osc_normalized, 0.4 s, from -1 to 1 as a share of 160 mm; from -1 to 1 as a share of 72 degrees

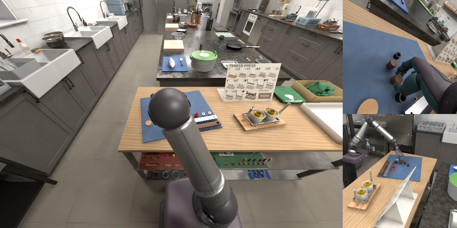R 600 148 897, 0 0 -100, 87 -50 0, 23, tips 15 27 124, 24 63 125, 7 65 125, -10 40 63, -21 39 57. Base. Head 0 48. Camera 21 155 1511, 67 0 -74, 0 -100 0

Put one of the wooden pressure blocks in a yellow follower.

[0.001, -0.018, 0.085, 0.000, 0.000, 0.000, 0.84, 0.004, 0.006, -0.005, -0.005, -0.009, -0.005, 0.000, 0.000, 0.000, 0.001, -0.001, -0.018, -0.003, 0.000, -0.010, 0.000, 0.000, 0.000, 0.000, 0.000]
